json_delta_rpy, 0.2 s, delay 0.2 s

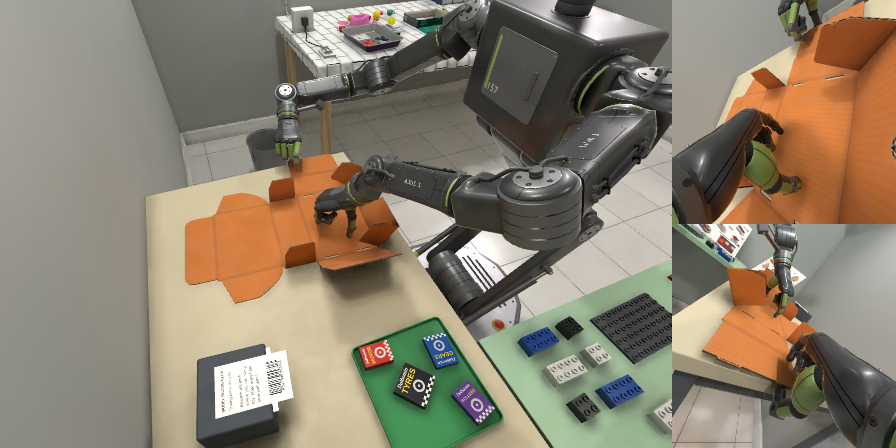R 517 -270 780, 10 44 -89, 20 87 45, 26, tips 16 18 107, 17 76 108, 6 44 74, -10 40 66, -21 39 59. L 495 7 796, 8 7 -99, -66 75 0, 49, tips 12 -2 124, 15 -89 124, 6 -44 75, -10 -40 66, -21 -39 60. Base. Camera 683 554 1415, -23 -65 -73, -94 33 1

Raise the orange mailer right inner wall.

{"right": {"position": {"x": -0.1, "y": 2.7, "z": 6.9}, "rotation": {"roll": -1.6, "pitch": 0.3, "yaw": 0.0}, "grip": 0.26}, "left": {"grip": 0.36}}
